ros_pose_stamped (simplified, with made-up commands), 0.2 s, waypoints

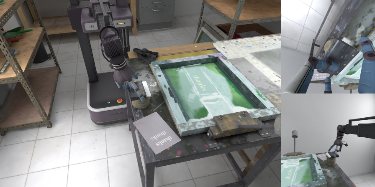R 752 92 84, 0 22 -98, 1 98 22, 121, tips 0 19 119, 81 46 141, -81 47 141. Camera 1415 21 678, -72 13 -68, 20 98 -2
pose: {position: {x: 0.7521, y: 0.0918, z: 0.0841}, orientation: {x: -0.003, y: -0.994, z: -0.109, w: 0.001}}
gripper: {position: 0.1211}
thumb: {thumb_x: 0.0000, thumb_y: 0.0192, thumb_z: 0.1190}
index: {index_x: 0.0807, index_y: 0.0462, index_z: 0.1412}
middle: {middle_x: -0.0811, middle_y: 0.0466, middle_z: 0.1413}

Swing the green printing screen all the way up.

pose: {position: {x: 0.7521, y: 0.0919, z: 0.1175}, orientation: {x: -0.003, y: -0.994, z: -0.109, w: 0.001}}
gripper: {position: 0.1206}
thumb: {thumb_x: 0.0000, thumb_y: 0.0182, thumb_z: 0.1250}
index: {index_x: 0.0808, index_y: 0.0464, index_z: 0.1410}
middle: {middle_x: -0.0809, middle_y: 0.0464, middle_z: 0.1412}
